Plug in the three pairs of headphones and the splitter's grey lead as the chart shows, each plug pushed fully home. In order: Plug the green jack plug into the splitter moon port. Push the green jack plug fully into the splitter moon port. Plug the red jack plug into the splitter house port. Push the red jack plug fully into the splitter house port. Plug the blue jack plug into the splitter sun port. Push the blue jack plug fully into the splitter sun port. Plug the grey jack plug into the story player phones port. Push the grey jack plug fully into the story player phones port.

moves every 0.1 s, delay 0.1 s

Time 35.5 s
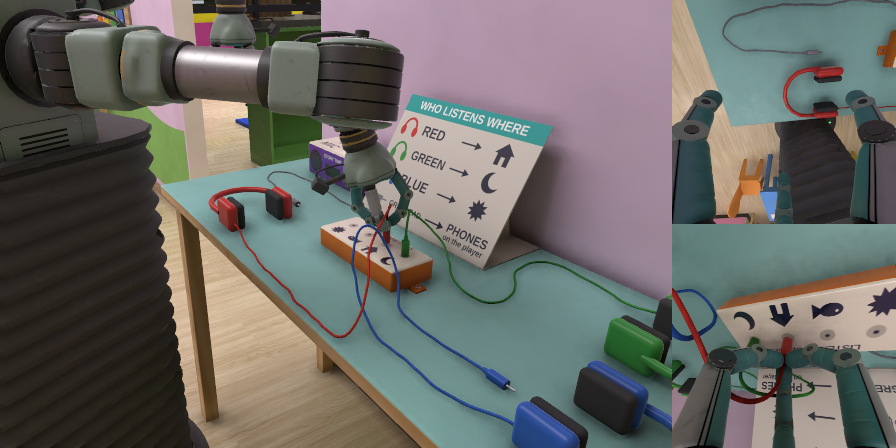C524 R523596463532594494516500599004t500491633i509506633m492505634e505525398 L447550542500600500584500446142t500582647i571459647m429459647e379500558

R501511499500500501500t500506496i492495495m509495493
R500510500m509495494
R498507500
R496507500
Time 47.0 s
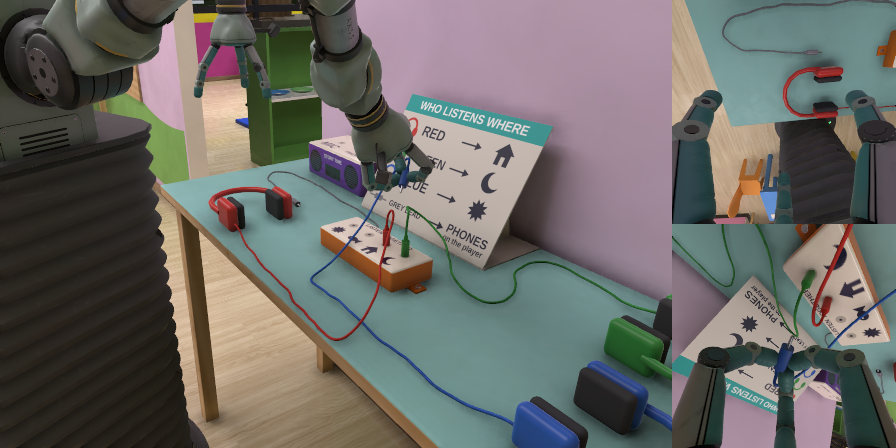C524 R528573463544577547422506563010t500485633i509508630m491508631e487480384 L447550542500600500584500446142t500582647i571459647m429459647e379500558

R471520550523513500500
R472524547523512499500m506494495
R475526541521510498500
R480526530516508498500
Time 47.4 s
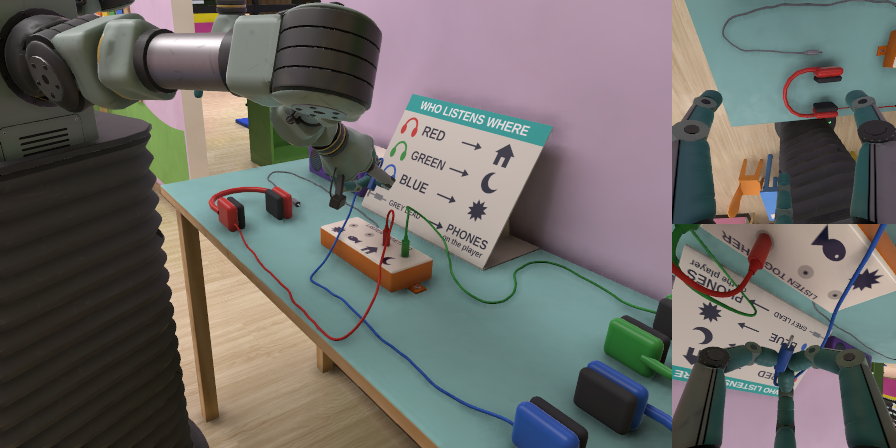C524 R517582482552561560433485573010t500485633i509508630m491508631e497517381 L447551542500600500584500446142t500582647i571459647m429459647e379500558

R486525519510505499500m505494496
R493520509
R497514503
hold
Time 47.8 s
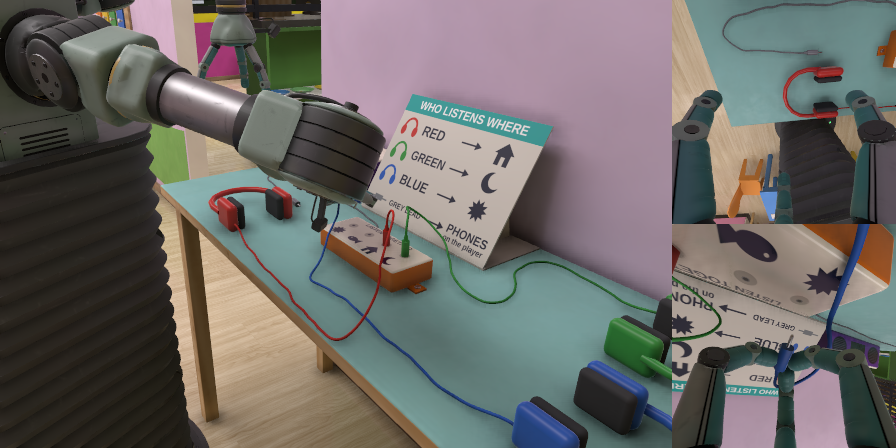C524 R513590489556553563438477575010t500485633i509508630m491508631e499540387 L447550542500600500584500446142t500582647i571459647m429459647e379500558

R499502499
hold
hold
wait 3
R498500499503501498500
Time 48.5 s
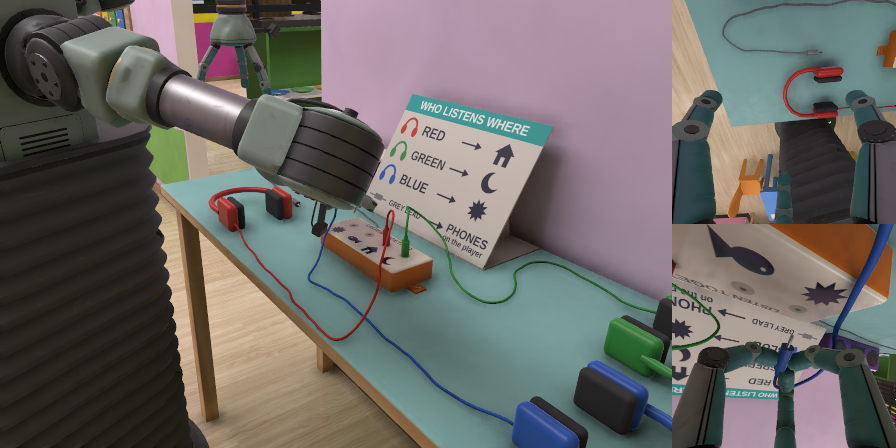C524 R513592489556553563438477575010t500485633i509508630m491508631e498542387 L447550542500600500584500446142t500582647i571459647m429459647e379500558

R498503498505501496500
R498506498506501496500
R498506498505501496500
R498506499505501496500
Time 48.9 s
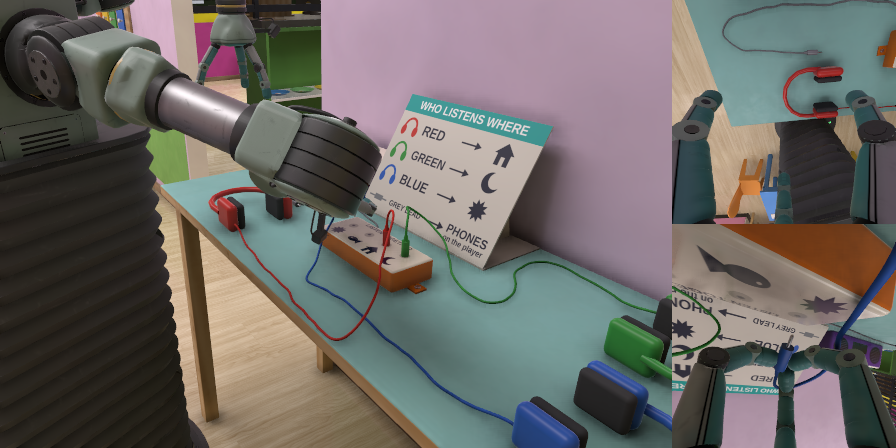C524 R513594489559547566437475574010t500485633i509508630m491508631e498544386 L447550542500600500584500446142t500582647i571459647m429459647e379500558

R498506498505500496500
R498505498504500497500
R498505499
R498504500
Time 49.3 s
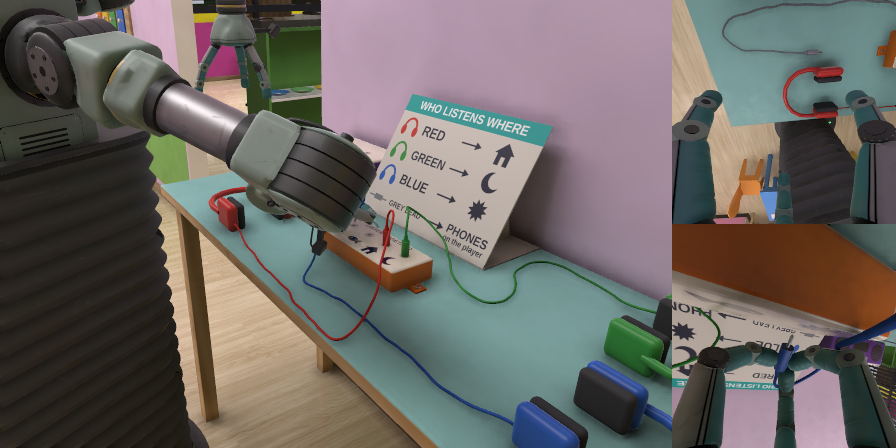C524 R513596488561541568437474573010t500485633i509508630m491508631e496547385 L447550542500600500584500446142t500582647i571459647m429459647e379500558

R499504500
R499503499
R499502499
hold
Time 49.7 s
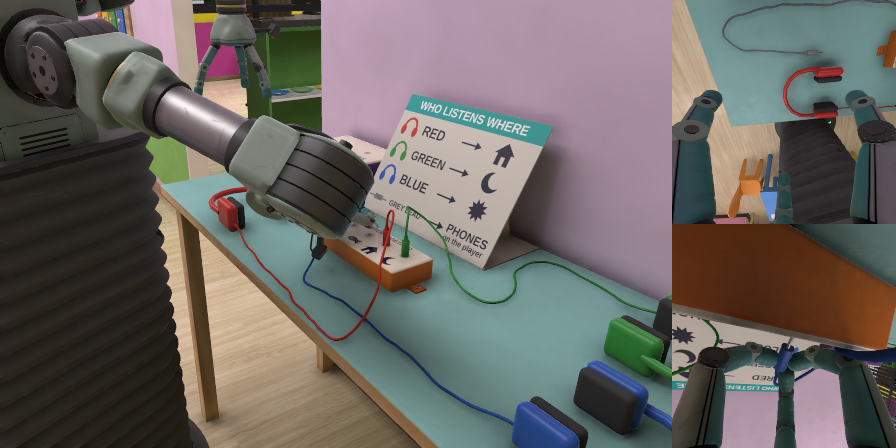C524 R513598488561540568437474573010t500485632i509508630m491508631e496549385 L447550542500600500584500446142t500582647i571459647m429459647e379500558

Rt500508495i495494496m506493495
Rt500509495i494493495m508493494
Rt500510494i493493494m509492493
Rt500511494i493492494
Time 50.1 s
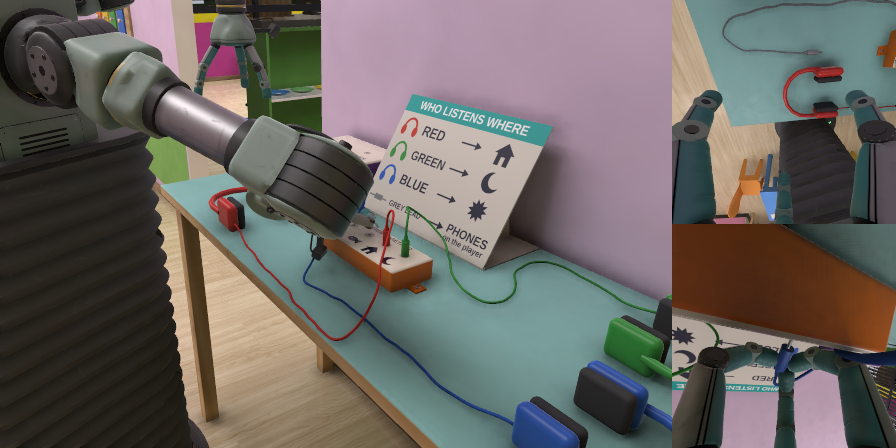C524 R513598488561540568437474573009t500485632i507508630m491508631e496549385 L447550542500600500584500446142t500582647i571459647m429459647e379500558

R498499499
R496498498m509491493
R495497497499500501500
R494497496498500502500m509491493
